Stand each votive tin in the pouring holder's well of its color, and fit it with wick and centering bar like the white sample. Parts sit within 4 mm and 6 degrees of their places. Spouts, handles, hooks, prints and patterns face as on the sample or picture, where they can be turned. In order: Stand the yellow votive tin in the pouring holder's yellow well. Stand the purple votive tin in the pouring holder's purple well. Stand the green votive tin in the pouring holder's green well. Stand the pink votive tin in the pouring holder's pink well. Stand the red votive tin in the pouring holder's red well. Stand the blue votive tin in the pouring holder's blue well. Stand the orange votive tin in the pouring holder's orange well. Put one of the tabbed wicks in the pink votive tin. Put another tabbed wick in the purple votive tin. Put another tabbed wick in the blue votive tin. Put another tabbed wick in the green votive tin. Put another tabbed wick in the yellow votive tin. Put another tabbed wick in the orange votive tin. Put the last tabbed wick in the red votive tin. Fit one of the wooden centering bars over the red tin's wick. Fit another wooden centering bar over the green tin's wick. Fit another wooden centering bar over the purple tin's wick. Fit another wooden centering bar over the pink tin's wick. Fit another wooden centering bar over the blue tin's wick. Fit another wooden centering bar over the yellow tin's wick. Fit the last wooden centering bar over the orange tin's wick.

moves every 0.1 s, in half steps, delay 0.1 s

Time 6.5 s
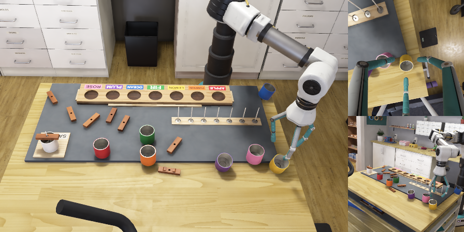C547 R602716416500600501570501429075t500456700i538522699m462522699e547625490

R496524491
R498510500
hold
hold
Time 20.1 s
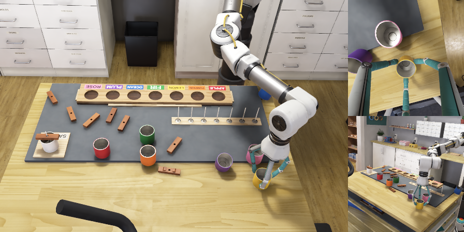C547 R584733399500600500567500426051t500468699i528516699m472516699e552657487

Re548542506
Re552538507
Re556534506
Re559530504
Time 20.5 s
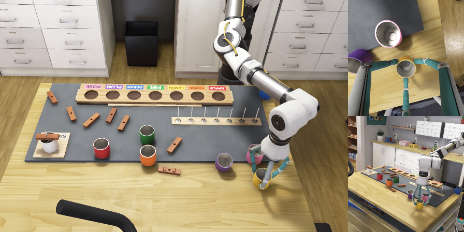C547 R584733399500600500567500426051t500468699i528516699m472516699e558665489

Re559524504
Re561518503
Re561510503
Re564504502
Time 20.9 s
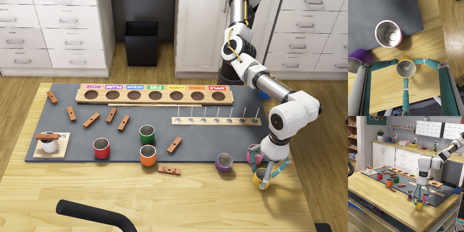C547 R584733399500600500567500426051t500468699i528516699m472516699e566671490

Re562498499
Re560492499
Re556486498
Re555480495
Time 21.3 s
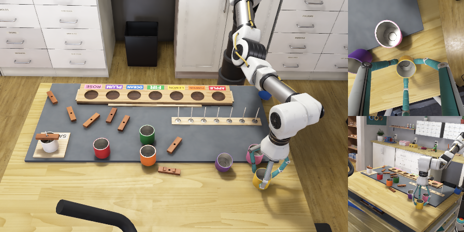C547 R584733399500600500567500426051t500468699i528516699m472516699e576673491

Re553478495
Re547474493
R500494506e541470492
R500478506e531468491
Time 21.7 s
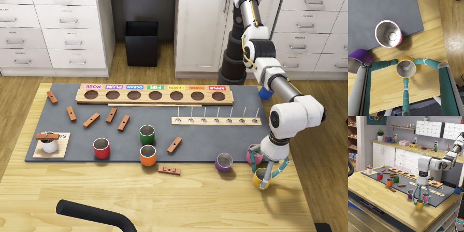C547 R584733399500600500567500426051t500468699i528516699m472516699e585672491

R499456506
R496428509
R490408514
R483404529
